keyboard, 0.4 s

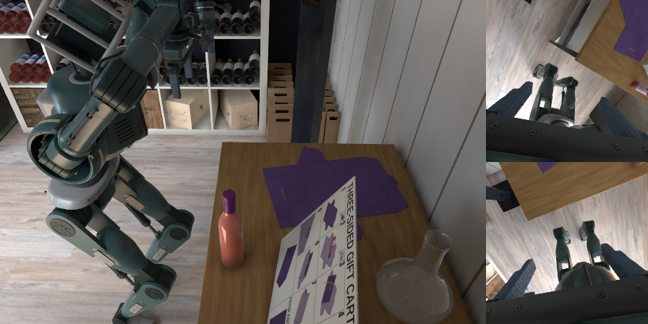R -173 507 952, 0 100 0, -16 0 -99, 110. L -128 546 1270, 4 93 -36, 26 -36 -90, 110. Base. Camera 834, -1 64 77, 100 1 0

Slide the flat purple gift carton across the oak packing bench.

L> d24 f38 s24 k14 q11 j8
